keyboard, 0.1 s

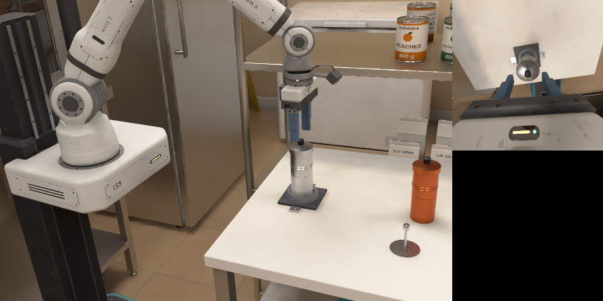R 137 503 1159, 0 100 0, -50 0 -87, 60. Camera 689, -4 42 91, 100 8 0

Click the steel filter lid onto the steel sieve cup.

> r14
